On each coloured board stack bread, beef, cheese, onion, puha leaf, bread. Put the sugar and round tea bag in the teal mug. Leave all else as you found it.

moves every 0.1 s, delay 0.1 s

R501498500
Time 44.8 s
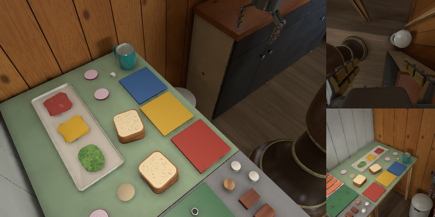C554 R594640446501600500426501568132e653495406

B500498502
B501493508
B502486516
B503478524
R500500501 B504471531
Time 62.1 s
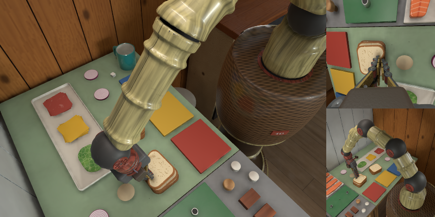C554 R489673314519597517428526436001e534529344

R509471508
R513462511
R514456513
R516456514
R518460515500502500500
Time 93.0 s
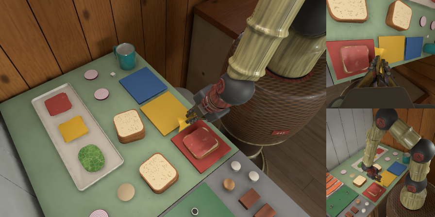C554 R526660359474591534445458572003e572501363

R511508487
R516507482
R517507481
R516510481
R514514483
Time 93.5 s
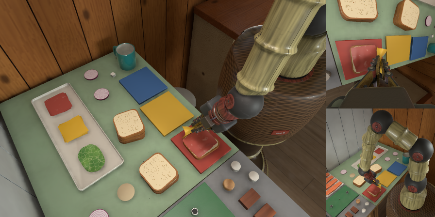C554 R532665351474590534446457572003e574505355

R512518486
R509518489
R507515494
R505509496499500500532
R504502496
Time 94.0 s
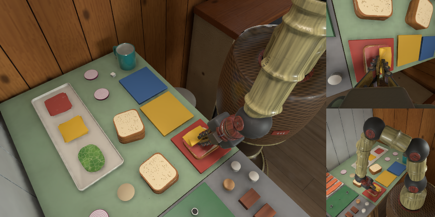C554 R537673345474590534446457572003e573512348

R505498495
R506497495
R506498495
R505498496
R504498496
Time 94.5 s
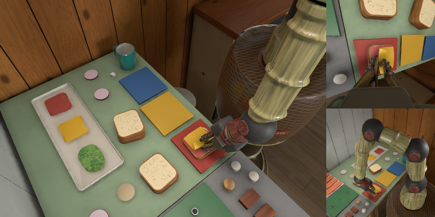C554 R539674342474590534446457572019e575512346

hold
hold
hold
hold
R503497498
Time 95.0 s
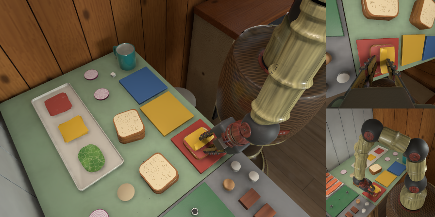C554 R540673341474591534446457572035e575512346

R506494494
R511488488
R512483485
R507476486
R498474488499499499538
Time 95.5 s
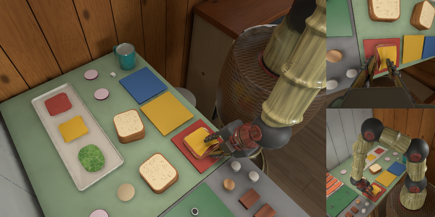C554 R544667335474590534446457572036e580507346

R481482486497499497500
R465493481496498496500
R453501476496497496500
R449504473495497496500
R448504473494497496500
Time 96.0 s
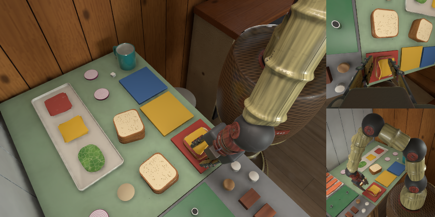C554 R527664324479594527440466573057e571507346

R449503474494497496500
R450502474494497496500
R450502474494497496500
R449502473494496496500
R449503473495496496500
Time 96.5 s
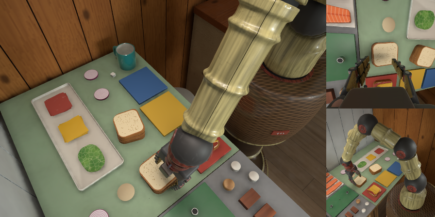C554 R501666310487598517434478572074e554514343

R449503474495497496500
R449503474494497497500
R450502474493497497500
R451502474494497496500
R451502474494497496500
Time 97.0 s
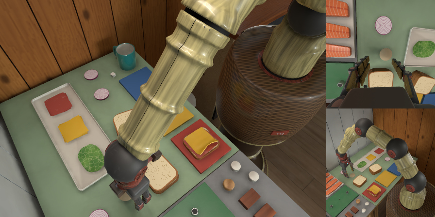C554 R475669296494600508429491570074e538528340

R454503475495497497500
R461502480495498498500
R471501484496498498500
R481499490497499499500
R489498495498499500500
